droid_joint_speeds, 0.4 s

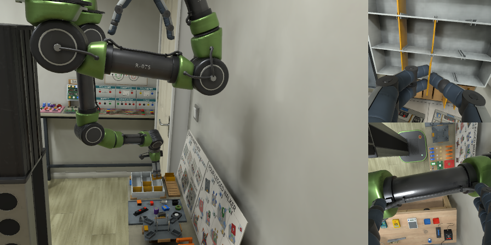R joints -4 76 129 -3 115 2, 274 -202 1619, 0 0 -100, 100 0 0, 126, tips 0 -75 146, 12 74 147, -12 74 147. L joints 28 -5 86 -32 -61 -105, 409 433 876, 12 -8 -99, 0 100 -8, 0, tips 0 6 144, 12 -7 146, -12 -7 145. Torso joints 829. Base. Camera 235 -981 1625, 20 93 -30, 98 -18 8

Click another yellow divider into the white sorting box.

[0.00, 0.00, 0.00, 0.00, 0.00, 0.00, 0.00, 0.000, 0.000, 0.000, 0.000, 0.000, 0.000, 0.000, 0.000, 0.000, -0.02, 0.03, -0.08, -0.04, -0.02, 0.04, 1.00, 0.000, 0.000, 0.000, 0.000, 0.000, 0.000, 0.000, 0.000, 0.000, 0.000, 0.000, 0.000, 0.000]
